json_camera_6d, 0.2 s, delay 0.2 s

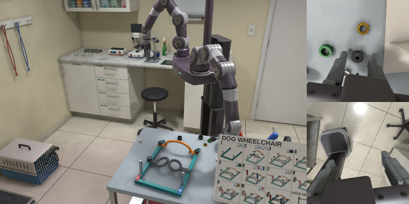R -50 -364 2015, 3 90 44, -22 -43 88, 94. L 391 316 1295, 2 89 45, -52 40 -76, 45. Base. Camera 898, -2 -90 -44
{"right": {"position": [-0.050, -0.364, 2.015], "rotation": [-0.975, 0.121, -0.188, -0.222, -0.427, 0.877], "gripper": 0.094}, "left": {"position": [0.391, 0.316, 1.295], "rotation": [0.854, 0.219, -0.472, -0.520, 0.395, -0.757], "gripper": 0.045}, "base": [0.000, 0.000, 0.000]}

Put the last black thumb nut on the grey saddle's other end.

{"right": {"position": [-0.050, -0.364, 2.015], "rotation": [-0.975, 0.122, -0.188, -0.222, -0.427, 0.877], "gripper": 0.094}, "left": {"position": [0.391, 0.328, 1.301], "rotation": [0.855, 0.216, -0.472, -0.519, 0.391, -0.760], "gripper": 0.045}, "base": [0.000, 0.000, 0.000]}
